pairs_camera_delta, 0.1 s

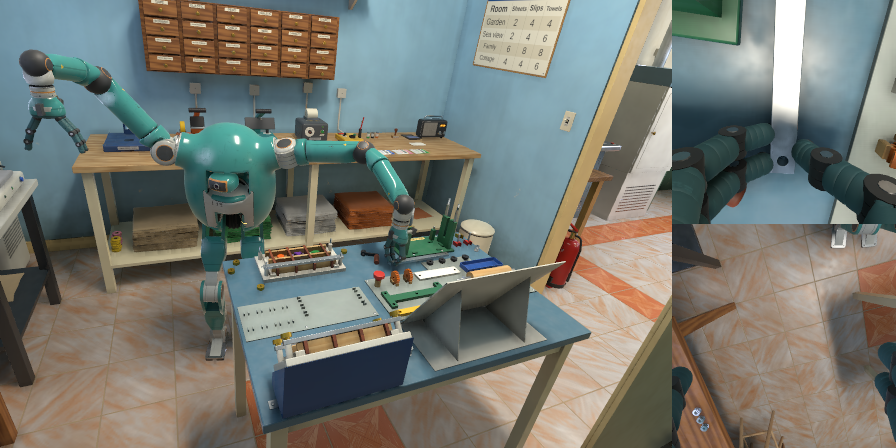R -850 -235 1175, -9 89 45, 98 0 19, 126, tips 0 -75 146, 12 74 147, -12 74 147. L 223 140 1487, -9 89 44, 45 43 -78, 12, tips 0 14 145, 12 -15 146, -12 -15 146. Base. Camera 805, 9 -89 -45

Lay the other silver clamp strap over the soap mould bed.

R: position x=+0 y=+0 z=+0 | L: position x=-21 y=+3 z=-16 rotation rx=+0.1 ry=-1.3 rz=-0.7 grip=-12 thumb thumb_x=+0 thumb_y=-28 thumb_z=-16 index index_x=+0 index_y=+22 index_z=-10 middle middle_x=+0 middle_y=+22 middle_z=-10 | base forward=+0 left=+0 turn_left=+0.0
